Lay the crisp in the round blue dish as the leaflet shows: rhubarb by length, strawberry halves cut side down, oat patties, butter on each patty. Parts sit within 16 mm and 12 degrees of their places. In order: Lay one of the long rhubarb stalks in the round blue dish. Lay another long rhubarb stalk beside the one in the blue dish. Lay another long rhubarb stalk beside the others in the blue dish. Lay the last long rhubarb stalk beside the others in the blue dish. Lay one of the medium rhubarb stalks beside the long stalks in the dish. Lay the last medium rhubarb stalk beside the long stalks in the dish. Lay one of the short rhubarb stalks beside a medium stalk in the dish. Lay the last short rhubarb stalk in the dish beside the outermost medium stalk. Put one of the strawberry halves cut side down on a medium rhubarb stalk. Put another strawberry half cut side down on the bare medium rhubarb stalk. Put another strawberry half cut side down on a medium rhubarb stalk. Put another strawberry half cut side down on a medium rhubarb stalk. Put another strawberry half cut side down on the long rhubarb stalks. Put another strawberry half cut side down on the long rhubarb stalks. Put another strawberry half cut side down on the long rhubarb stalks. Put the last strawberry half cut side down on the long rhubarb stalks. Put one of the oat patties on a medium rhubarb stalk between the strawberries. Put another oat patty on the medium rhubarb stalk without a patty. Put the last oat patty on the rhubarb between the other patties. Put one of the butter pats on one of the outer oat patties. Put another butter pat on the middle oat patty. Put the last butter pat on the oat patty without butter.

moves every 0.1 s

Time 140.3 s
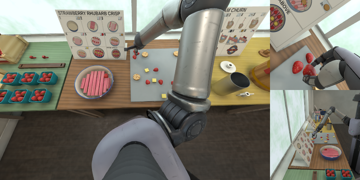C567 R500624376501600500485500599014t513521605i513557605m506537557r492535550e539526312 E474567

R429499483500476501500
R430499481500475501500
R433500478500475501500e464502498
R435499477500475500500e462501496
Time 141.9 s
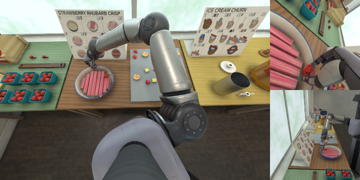C567 R428624344500600500404500529013t514521605i513557605m506537557r492535550e516546320 E474567

R462499470500475501500
R466499472500477501500
R473499477500482501500
R481499482500487500500
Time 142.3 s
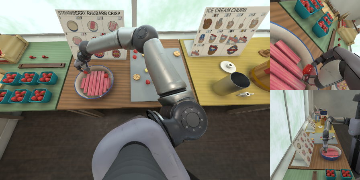C567 R418623336500600500400500505013t514521605i513557605m506537557r492535550e510555321 E474567

R489499489500492500500
Rt500507498
hold
hold
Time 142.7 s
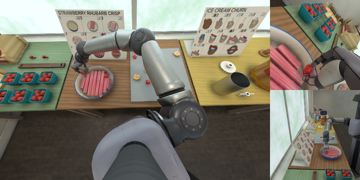C567 R416624334500600500400500499013t514521605i513557605m506537557r492535550e508557320 E474567

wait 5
R500500498
hold
hold
R500499499
hold
R500501499
R501511499501500500500
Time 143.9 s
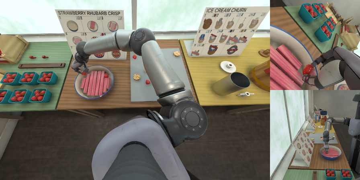C567 R416624334500600500400500499013t514521605i513557605m506537557r492535550e508557320 E474567

R501523499502500500500
R501528499
R500526499e496517501
R500519499
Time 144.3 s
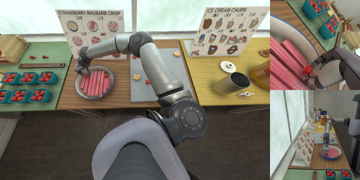C567 R416632334500600501400500499013t514521605i513557605m506537557r492535550e507561320 E474567

R500513499501500500500
hold
hold
hold
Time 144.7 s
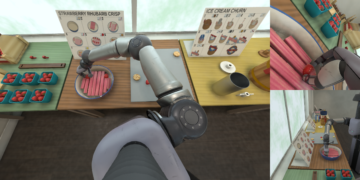C567 R416636334500600502400500499013t514521605i513557605m506537557r492535550e507564321 E474567

hold
R500498499t499506499i500495499
R500496499t500502500i500498500
R500493499t500499500i500501500
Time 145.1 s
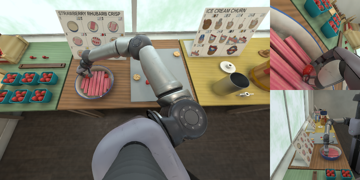C567 R416635334500600502400500499014t513520605i512558605m506537557r492535550e507564320 E474567

R500490499t501498500i501502500
R500484499t500497500i500503500
R501478500t500494500i500505500m500500501r500500501
R507469503500499500500t500495500m500499503r500499503
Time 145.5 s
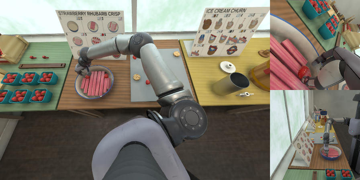C567 R416630334500600502400500499021t513516605i513562605m506537557r492535551e507561321 E474567

R515462508500498500500t500497500i500503500m500499504r500499504
R530462516500497500500m500500504r500499504
R542467523500497500500
R552476529499497500500e550497511
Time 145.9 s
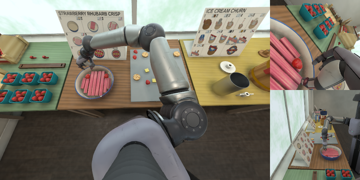C567 R426619340500600502400500497023t513514605i513564605m506537562r492534555e516555323 E474567

R557483532499497500500e553502509
R559490533499497500500e551507507
R560494533500496500500e549508504
R560497533500496499500m500500501e544510502
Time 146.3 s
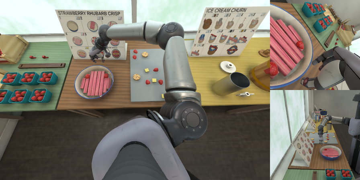C567 R445615351499600502400499493023t513514605i513564605m506537562r492534555e533556325 E474567

R560498534500496499500e542511499
R560499534
R559499534499497500500
R559499534499497500500
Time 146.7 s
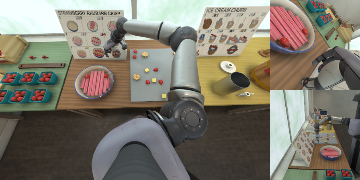C567 R465614362500600501401500489023t513514605i513564605m506537563r492534555e546559325 E474567

R559499533500497500500
R560500533500497499500
R560501533500497499500
R558507533500496499500
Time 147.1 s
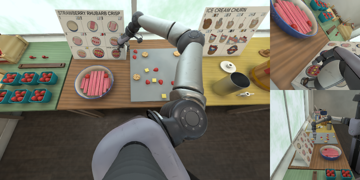C567 R484615373500600501401500486023t513514605i513564605m506537563r492534555e554561323 E474567

R555515531e505517501
R545528525500497500500
R533537518500497500500
R519537510
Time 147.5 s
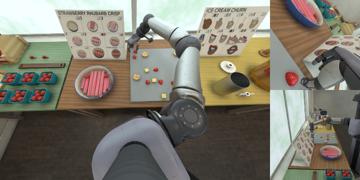C567 R499624381500600500402500482023t513514605i513564605m506537563r492534555e554567323 E474567

R509530505
R503518502
R501508500
R500502499
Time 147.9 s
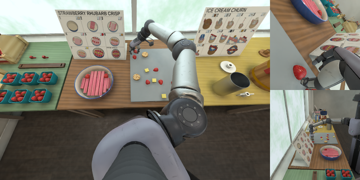C567 R500630382500600500402500482023t513514605i513564605m506537563r492534555e552571324 E474567

hold
hold
R500510498t500496500i500505500
R499519498
R499523498499500499500
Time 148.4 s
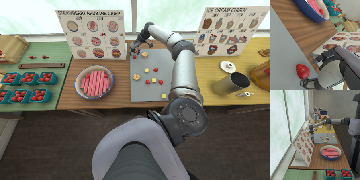C567 R500633382500600500402500482028t513512605i513567605m506537563r492534555e552572324 E474567

R499519499
hold
hold
R500501499
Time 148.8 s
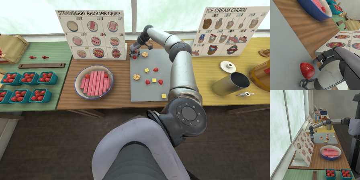C567 R500638382500600500402500482029t513511605i513568605m506537563r492534555e550575324 E474567

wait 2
Rt500505500i500496500
Rt500506500i500495500
hold
Rt499505500i500495500
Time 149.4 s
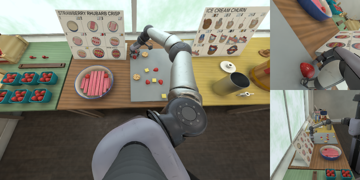C567 R500638382500600500402500482024t513514605i512565605m506537563r492534555e550575324 E474567

Rt499505500i500495500
Ri500495500
Rt500505500i500495500
Rt500506500i500494500
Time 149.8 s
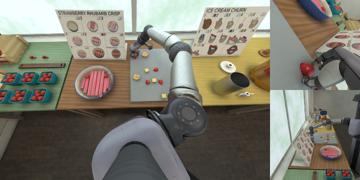C567 R500638382500600500402500482018t512518605i512561605m506537563r492534555e550575324 E474567

Rt500506500i500494500
Rt500507500i500494500
R500502499t500505499i501496499
Rt501509498i502492498m500500498r500500499
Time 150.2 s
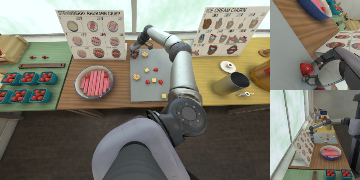C567 R500638382501600500402500482014t512520605i512558606m506537563r492534555e550575324 E474567

R500501499t501509497m500500497r500500498
R500498499t501510497i501491498r500500497
R500493499m500500497
R500486499
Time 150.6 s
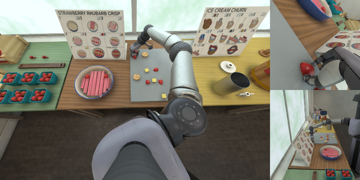C567 R500637382501600500402501482013t513522604i513557605m506537559r492534552e550574324 E474567

R498479497m500500497r500501498
R492473488
R485470477500501500500
R475472463500502501500
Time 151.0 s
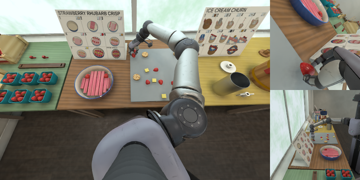C567 R497629378501600500402501482013t513522604i513557605m506537556r492535551e554570323 E474567

R468478452500503500500e529485489
R461485445500503500500
R457490443500503500500
R455494444500503501500
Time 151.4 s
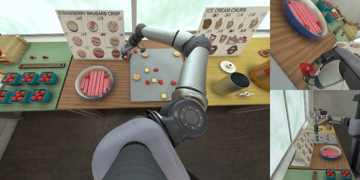C567 R485624362501600500401501486013t513522604i513557605m506537556r492535550e561565321 E474567

R453497445499503501500
R451498446499503501500
R450499448500503500500e478488507
R448499450500503500500e472488508
